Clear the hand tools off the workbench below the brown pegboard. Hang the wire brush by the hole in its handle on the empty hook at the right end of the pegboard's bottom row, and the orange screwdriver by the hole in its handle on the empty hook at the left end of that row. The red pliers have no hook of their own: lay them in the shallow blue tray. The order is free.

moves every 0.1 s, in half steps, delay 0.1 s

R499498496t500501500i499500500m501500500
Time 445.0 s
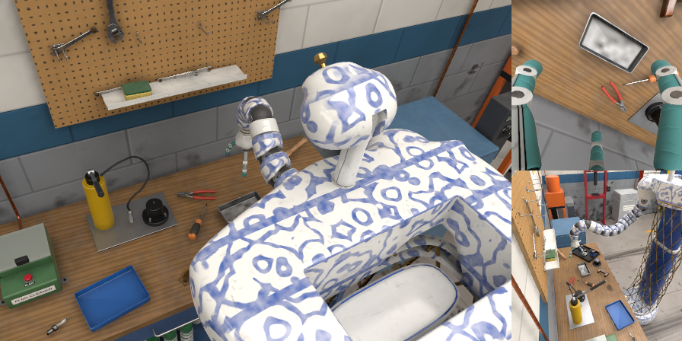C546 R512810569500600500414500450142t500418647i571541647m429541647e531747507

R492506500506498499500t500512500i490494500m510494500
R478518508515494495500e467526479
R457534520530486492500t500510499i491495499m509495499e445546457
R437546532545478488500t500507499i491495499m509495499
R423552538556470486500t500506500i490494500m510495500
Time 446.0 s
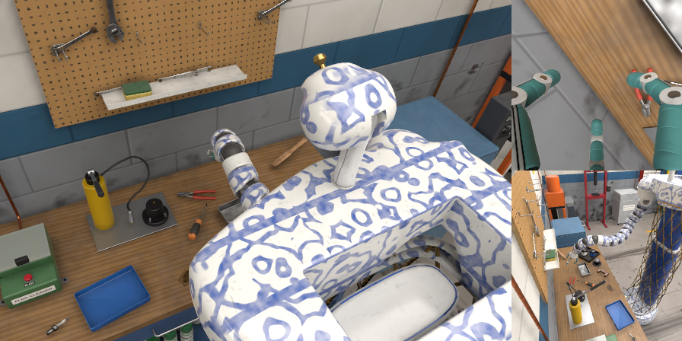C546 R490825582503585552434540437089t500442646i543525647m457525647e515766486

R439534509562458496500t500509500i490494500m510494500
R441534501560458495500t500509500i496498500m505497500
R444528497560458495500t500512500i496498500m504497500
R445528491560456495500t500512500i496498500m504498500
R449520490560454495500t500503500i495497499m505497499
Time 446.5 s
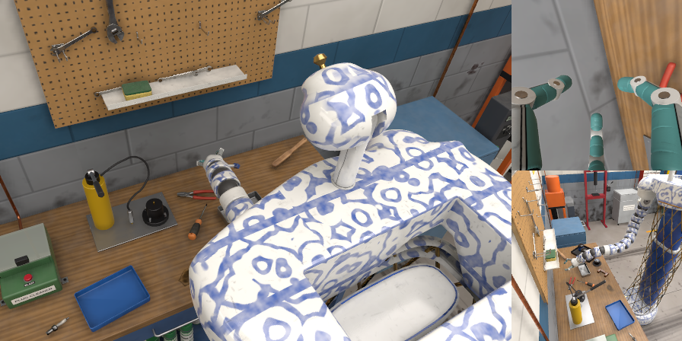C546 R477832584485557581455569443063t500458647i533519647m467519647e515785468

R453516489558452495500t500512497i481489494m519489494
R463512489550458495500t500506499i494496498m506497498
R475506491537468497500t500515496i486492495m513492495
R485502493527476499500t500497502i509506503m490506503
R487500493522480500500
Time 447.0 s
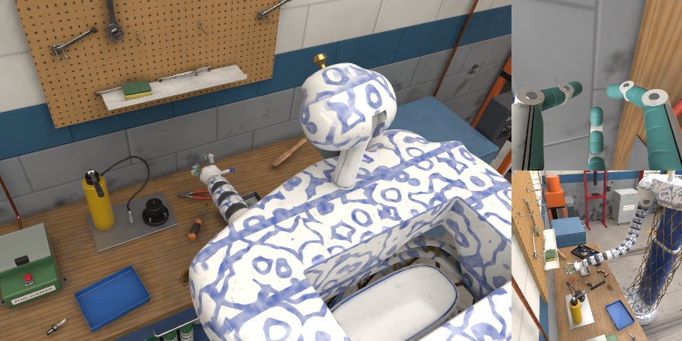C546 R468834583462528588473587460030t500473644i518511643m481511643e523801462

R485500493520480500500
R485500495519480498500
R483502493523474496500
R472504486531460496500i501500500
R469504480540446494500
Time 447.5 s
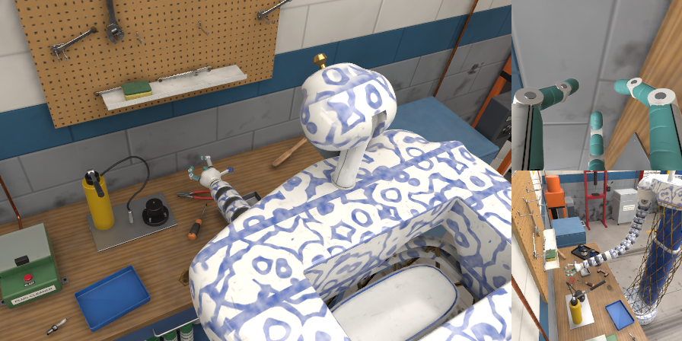C546 R464834582448515584480593471053t500465647i530518646m470517646e528803464

R470506474540436492500
R474504466536432491500
R480498466533432488500
R488492469529432487500
R492488468525434485500
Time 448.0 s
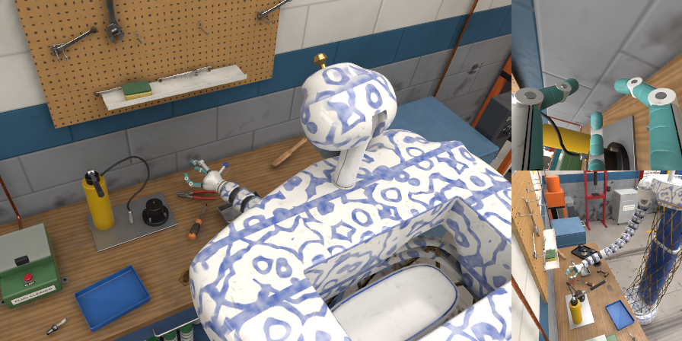C546 R457834575417500555495600492054t500465647i530518646m469518646e544810479

R496484469523436484500e567468619
R499482465522438482500e555456617
R499478463520438480500e544442619
R501476462519438477500e534428619
R503476456517438475500e523418614
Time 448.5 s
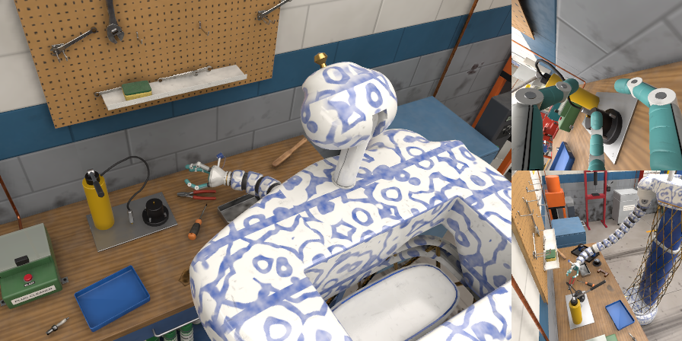C546 R456832567401507514508599509054t500465647i530517646m469518646e556804501

R505472454518438473500e512406614
R508470451518438471500e499398608
R510466449518438471500e487390608
R509466445516438469500
R511466443516438469500
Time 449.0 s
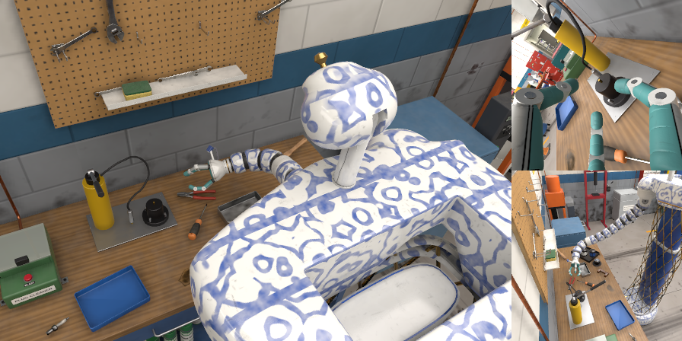C546 R457828556408527472520594528054t500465647i530517646m469518646e558787522

R511464441519440467500
R512464437519438465500
R513466435519438463500
R514466429519436463500
R515470425519434463500
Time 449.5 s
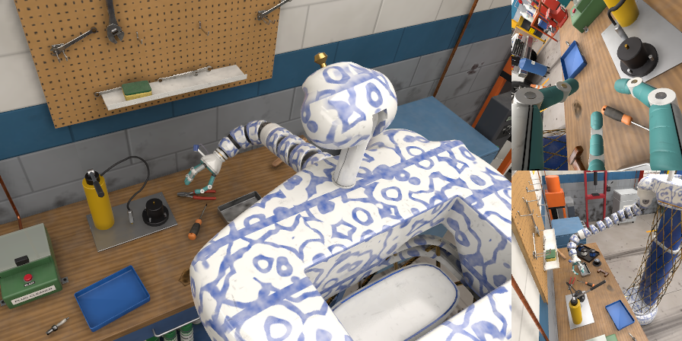C546 R461823542437553443525583550054t500465647i530517646m469518646e548761537

R515476425519436463500
R511482431517442467500
R509490443514454472500e395432484
R505492462510468482500e419444486
Re448462494
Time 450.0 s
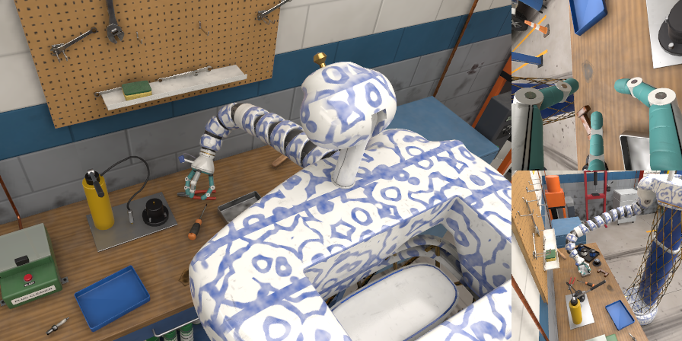C546 R465820528478570433519571568054t500465647i530517646m469518646e527739538

R498496487
hold
hold
R498496498
hold
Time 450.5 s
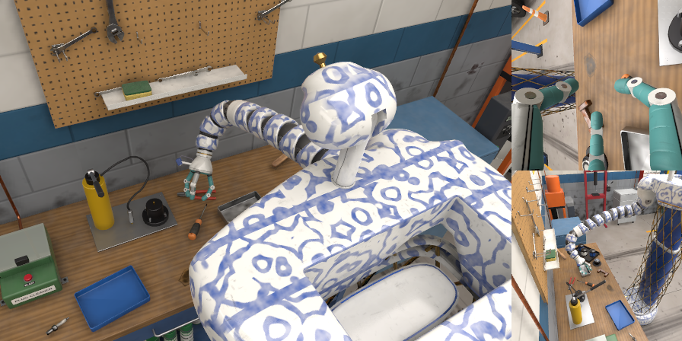C546 R466820526483572432517570570054t500465647i530517646m469518646e520733537

hold
R499498496
R499496494
hold
hold
hold
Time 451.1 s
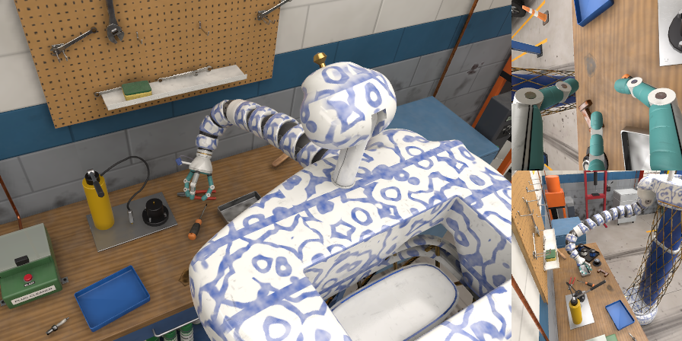C546 R466820526483572433517569570054t500465647i530517646m469518646e520732537

hold
R499504496
R499516496e500528500
R499532496e500544500
R498546498e500556498
R500558498e498568498
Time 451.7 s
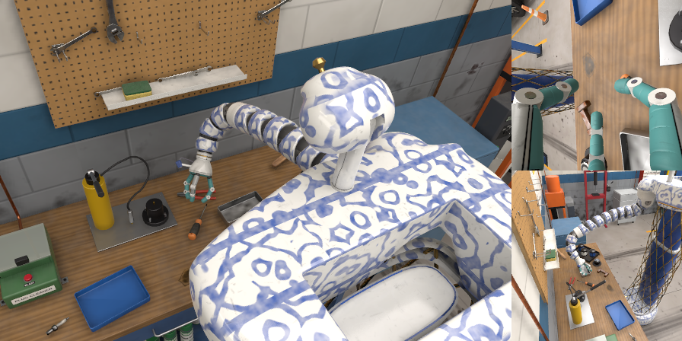C546 R466824526484572432517570570054t500465647i530517646m469518646e520736537

R500550498e498562498
R498538498e498550498
R498530498e500540500
R501532496e500540502
R501534496e500540502
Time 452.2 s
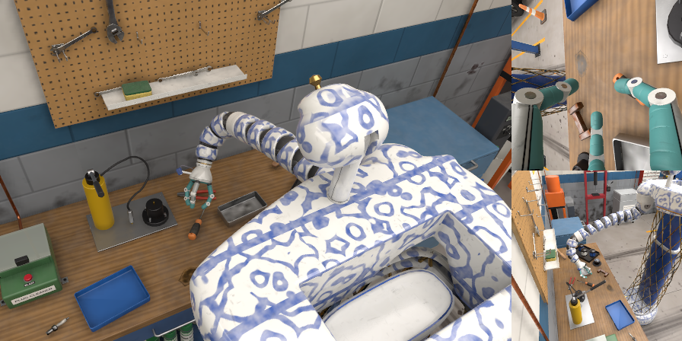C546 R466834526484572432517570570054t500465647i530517646m469518646e520748537

R501538496e500548500
R499532496e500542500
R498532498e500542500
R498536498e500546502
R500546498e500554500
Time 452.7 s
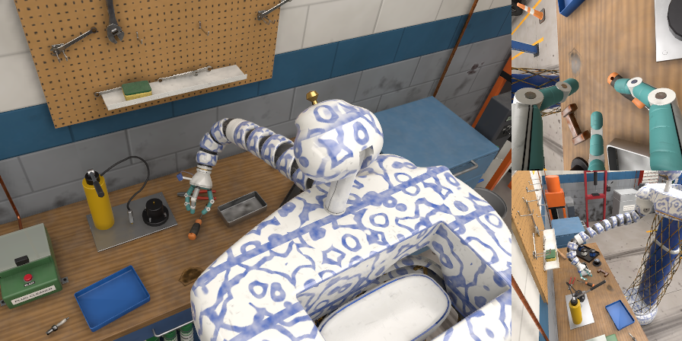C546 R466841526484572432517570570054t500465647i530517646m469518646e520754537

R501544496e500552500
R499538496e498546500
R499534496e500542500
R498532498e500540502
R500526498e499530504
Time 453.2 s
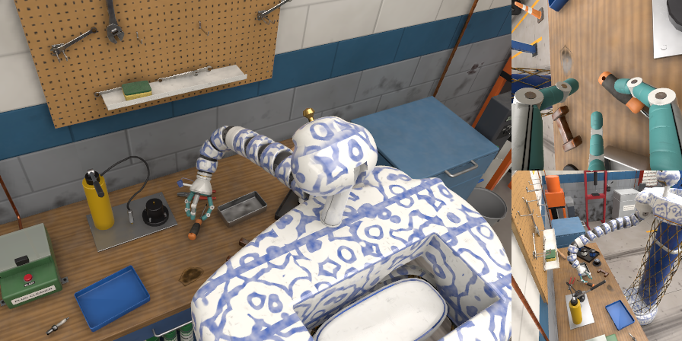C546 R466851526484572432517570570054t500465647i530517646m469518646e520763537

Re499520504
hold
hold
hold
R499514496
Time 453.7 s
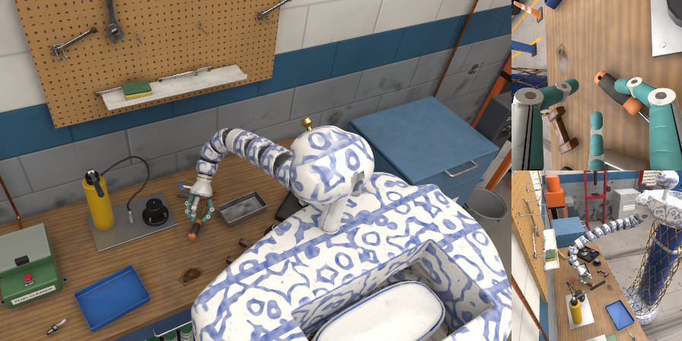C546 R466853526483572432517570570054t500465647i530517646m469518646e520766537

R497528493
R498546491
R498556489e491558484
R500558488e485550485
R498548489
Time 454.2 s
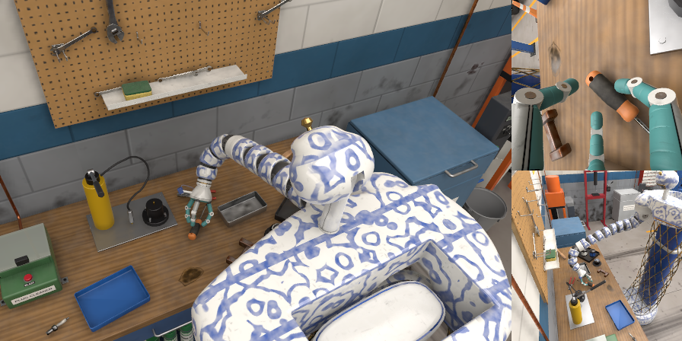C546 R465861525483572432517570570054t500465647i530517646m469518646e520774535

R499534494
R501526496e494534487
R501516496
hold
R499502496
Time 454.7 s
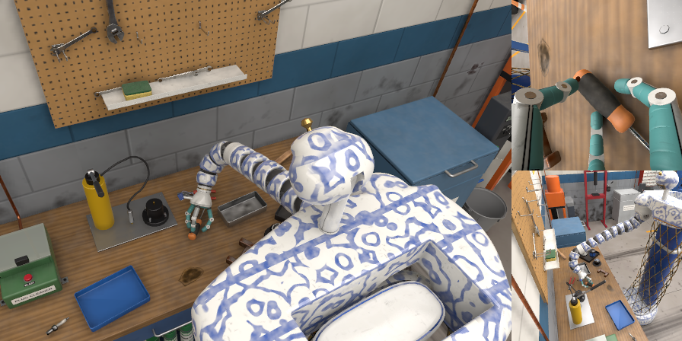C546 R466868525483572432517570570053t500465647i530517646m469517646e517781533

hold
hold
R497498495i501501501m501501501
R497496495500498500500t500506500i497499501m504499501e491506494
Ri496498500m505499500
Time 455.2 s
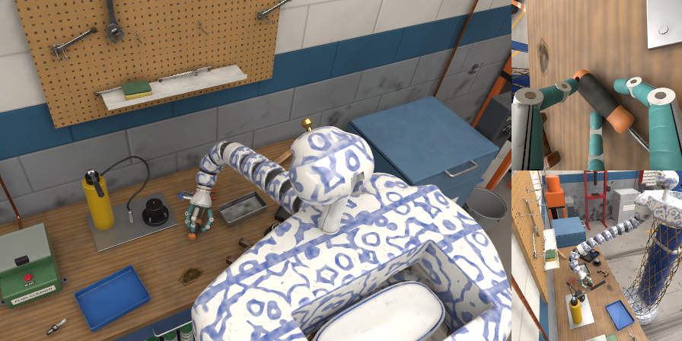C546 R465868525484572432517569570053t500465647i530517646m469517647e517782533

Rt500506500i495498500m505498500
Rt500506500i495497500m505497500
R499498496t500506500i496498500m505497500
Rt500506500i495497500m505497500
Rt500506500i495497500m505497500
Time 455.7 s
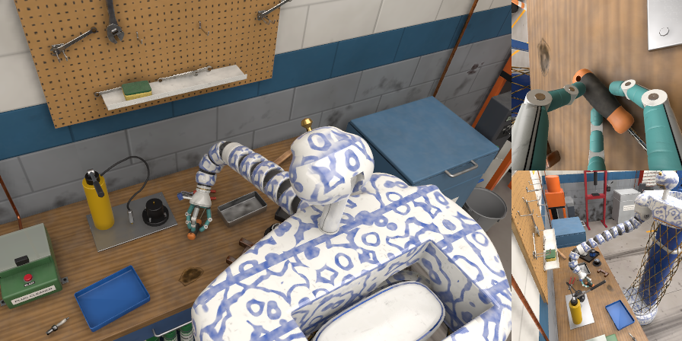C546 R465868525484572432516570570036t500476647i523514647m477513647e516781533

Rt500502499i498499499m502499499
Rt500512494i485491492m516491492
Rt500523487i472484482m529483481
Rt500528483i464480473m536480473
Rt500524486i464482474m535483474
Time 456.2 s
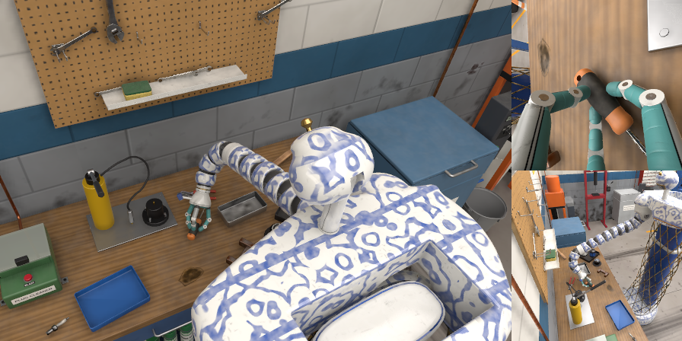C546 R465868524484572432516570570025t500483644i521510645m480509645e516782532

Rm535485475
Rt500520489i464483474m536487475
hold
hold
R498490498502500498500m537488475
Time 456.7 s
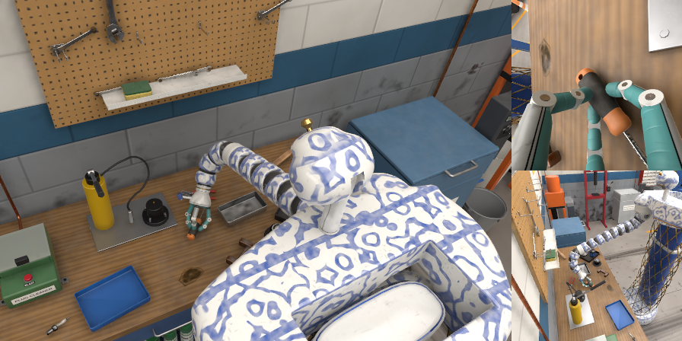C546 R465867524484571432516570570023t500486643i520510645m480507645e516782532

R496474497
R498452498e498428520
R500432498t500516491i463483473m537488474e500410522
R496416499499500506500
R472396509493502523500m538489473
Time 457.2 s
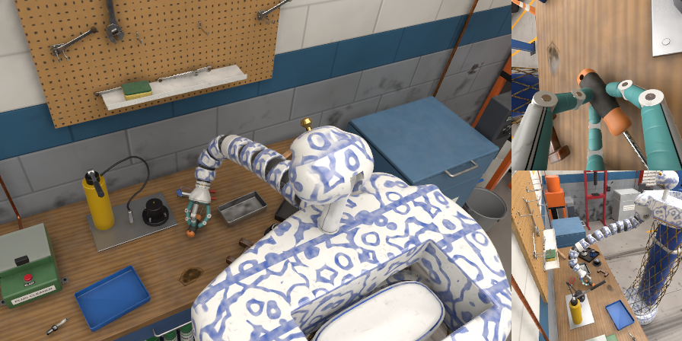C546 R465860524484572432517569570022t500487642i521510645m481508645e515771535

R448380516488504540500
R430372523485506556500
R422370524483508564500t500515492i464484474m538489473
R419372521483510568500e555536519
R419372521482512570500e553560510
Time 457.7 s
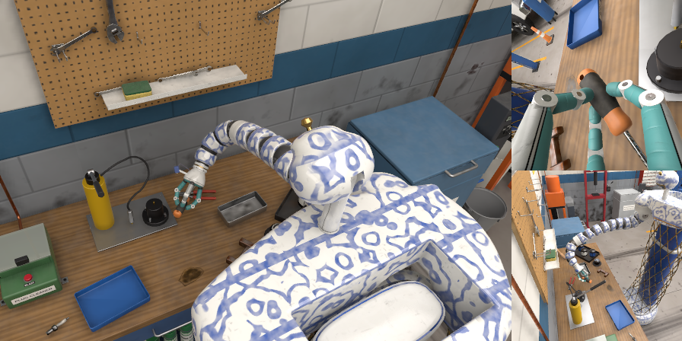C546 R452834528460556428494577563022t500487643i521510645m481509645e521759541

R419372521484516572500t500514493i463484474m539489473e551582500
R421372517482520572500e541596488
R422372515482524572500e530608473
R422370511482528572500t500513493i462485473m539489472
R423374507480532571500
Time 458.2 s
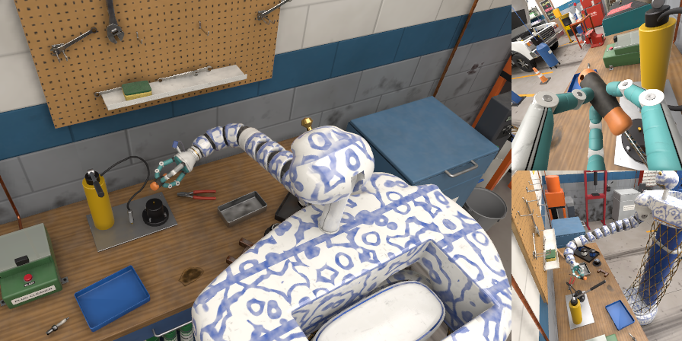C546 R433806533431519430463573557022t500487643i521510645m481509645e530772541

R424374505478536569500
R424378504477540565500t500512494m540489471
R422382501476546562500
R423384499472550560500t500511494m540490471
R425386498471552555500i461486472
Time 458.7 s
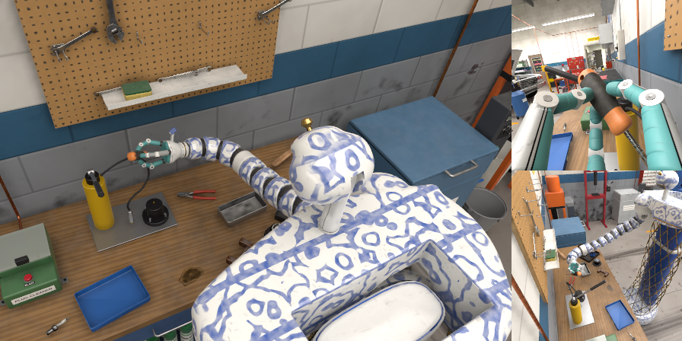C546 R414775536416468456446558561022t500487643i521510645m481510645e524797523

R431386497468554551500t500510494
R436388494465558546500t500510495m539490472
R440390492460560539500
R449394492457560532500t500509495i460487472
R455400491455558524500
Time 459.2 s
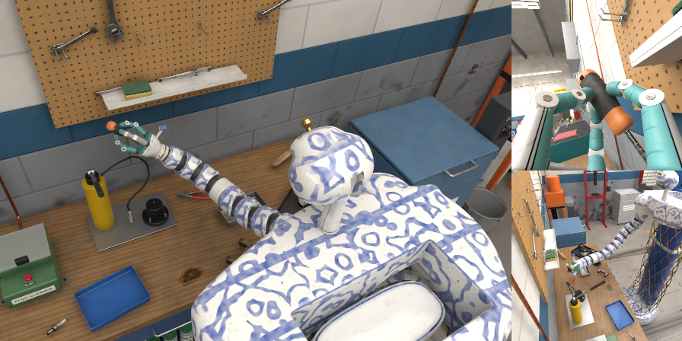C546 R401752537422438497453557567022t500487643i521510645m482510645e510805501

R465408489455554514500t500509496
R474414489453548503500t500508496
R486414487454540495500
R495422485457530490500m540491472
R506432489462522486500t500507497
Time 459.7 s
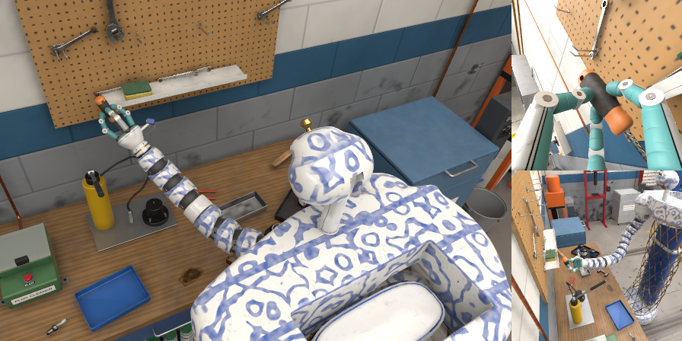C546 R395732538432440543472575560022t500487643i521510645m482510645e493800472

R517446495470516488500i459488471
R516462491478508488500m539491473
R514468489484504489500
R512466488486500487500t501506497i459489471
R514452489487498483500e482462476
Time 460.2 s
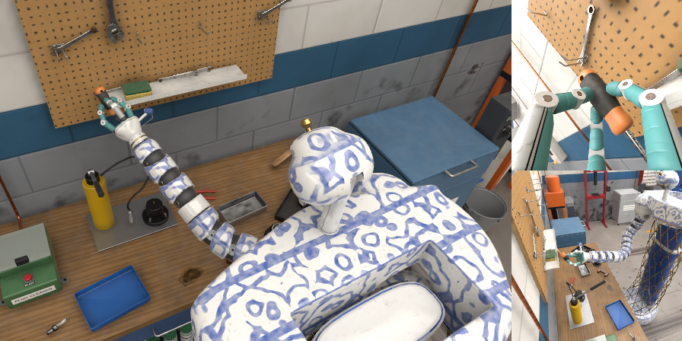C546 R396724537432456559484587546022t500487643i521510645m482510645e489786458

R517446487484494479500
R514436478483490470500t501506498
R515420466482484466500t501505498e468432498
R515430466482484466500t501505498i458490470e476422510
R512438472482488466500t501505498e481416515
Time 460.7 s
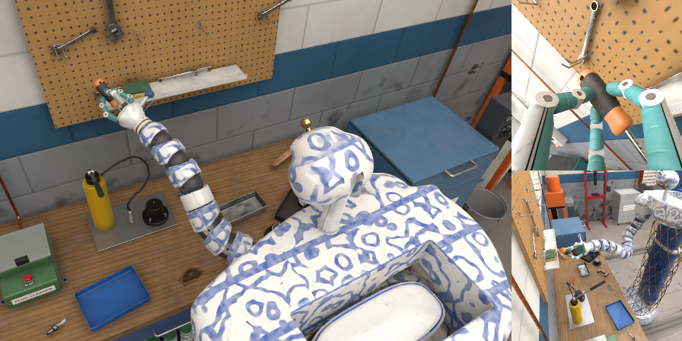C546 R399714535422477558499594535022t500487644i521510645m482510645e486774454

R510452480483492470500t501505498
R509466485486496477500t501505498
R510476490491498486500t501505498
Rt501505498
Rt501505498
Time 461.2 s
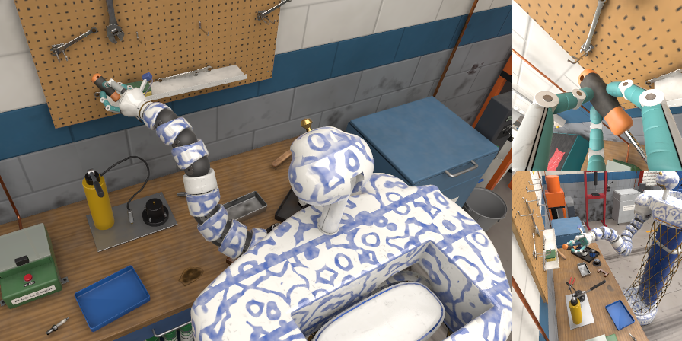C546 R400706531417497556514596526022t500487644i521511645m481510645e483759456

R501498496500500498500t501505498m539490472
Rt501505498
Rt501504498
Rt501504498
Rt501504498
R491500494498502500500t501504498
R479504492496510497500t501504498
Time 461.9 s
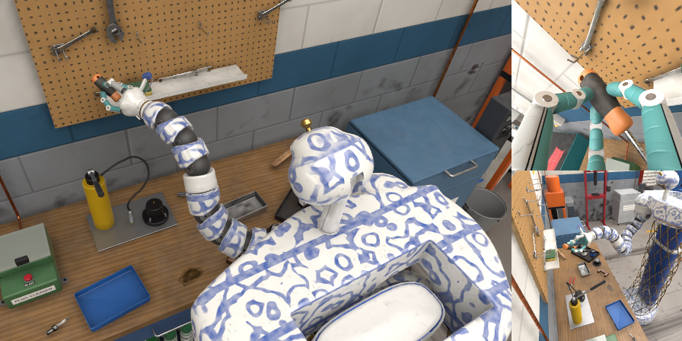C546 R401706531417498556515596525023t500487643i521511645m481510645e483758456

R462504485493520497500t501504499
R447500478491530496500t501504499
R436488473490538498500t501504499
R428482472490540498500t501504498
R437476478492536500500t501504498
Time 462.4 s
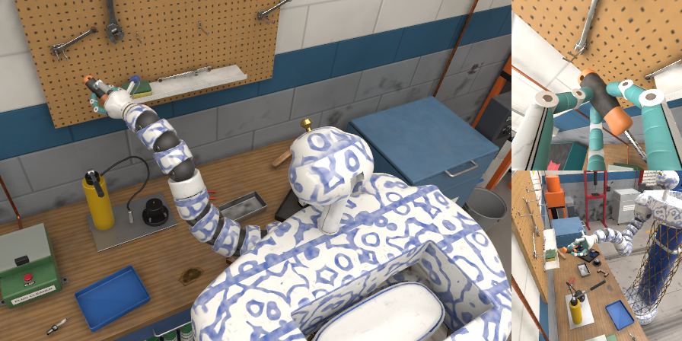C546 R392707529426503567520596517023t500487644i521511645m481510645e475755452

R456478487494528501500t501504498
R478484496496520501500t501504499
R492492498t501504499
R500496500t501504499
Rt501504498
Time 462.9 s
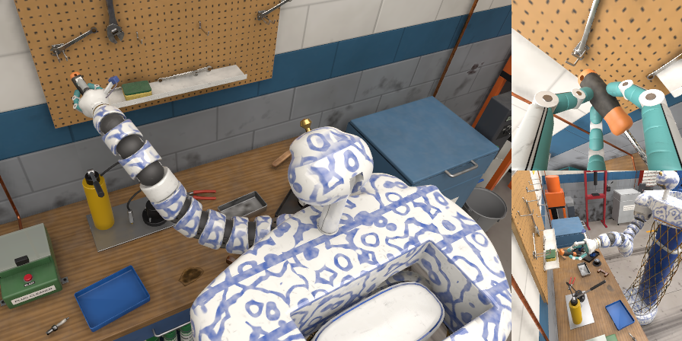C546 R383703527441506581523597509023t500487644i521511645m481510645e464748449

Rt501504498
Rt501504499
Rt501504499
Rt501504499
Rt501504498i458490469
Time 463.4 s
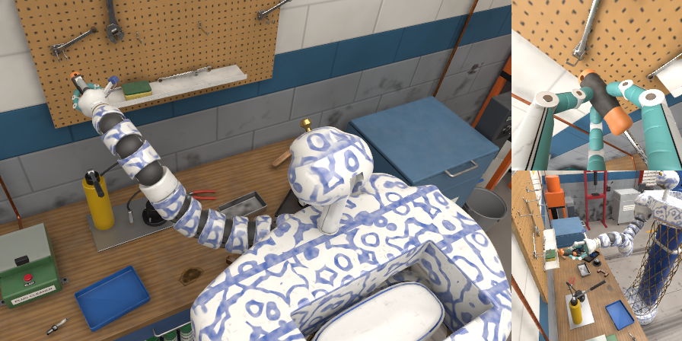C546 R383703527441507581523597509023t500487644i521511645m481510645e464748449

Rt501504498
Rt501503499
R504498499t501503499
Rt501503499
Rt501504499
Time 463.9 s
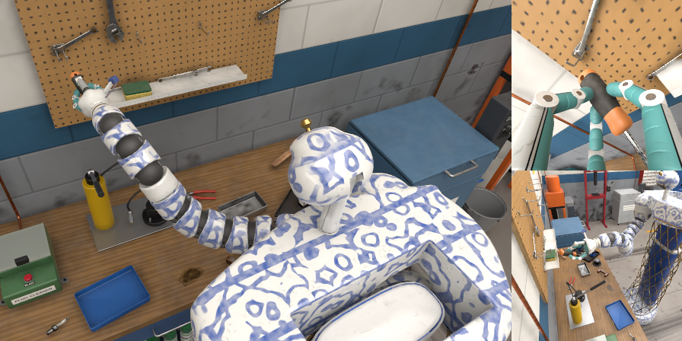C546 R383703527441507581523597509023t500486644i521511645m481510645e464748449

Rt501504499
R501494496t501504499
R496480499t501504498
R491462502t501504498
R488444508t501503498
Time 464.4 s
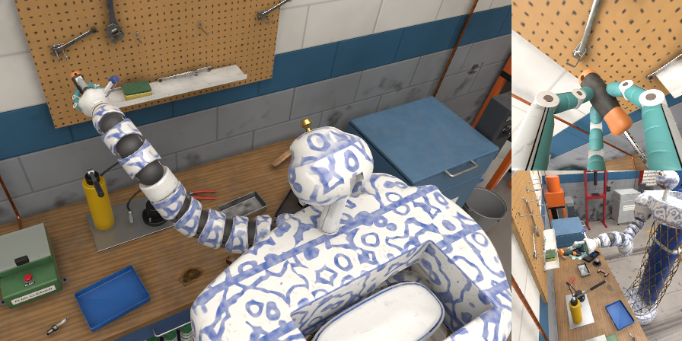C546 R383702527441507581523597509022t500487644i521511645m481510645e464747449

R484434511502500500500t501503499
R480434517t501503499
R480440520t501504499
R482456527t501504499
R484480529500498500500t501504499
